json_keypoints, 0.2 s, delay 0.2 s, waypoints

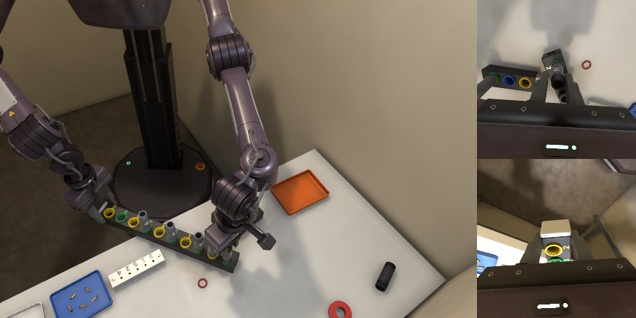R 550 -1 31, 8 23 -97, -94 34 0, 45. L 673 325 103, 0 0 -100, 72 -70 0, 26. Camera 1006 301 820, -64 5 -77, -1 100 7
{"right": {"points": [540.3, -28.5, 147.1, 580.6, -12.1, 30.6, 519.6, 9.9, 30.7]}, "left": {"points": [673.4, 325.4, 222.8, 689.8, 309.2, 102.9, 657.0, 341.1, 102.8]}}

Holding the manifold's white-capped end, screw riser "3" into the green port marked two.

{"right": {"points": [540.2, -28.2, 147.2, 575.7, -10.0, 30.8, 524.2, 8.7, 30.9]}, "left": {"points": [673.6, 325.3, 222.7, 692.7, 312.6, 102.7, 654.2, 337.4, 102.7]}}
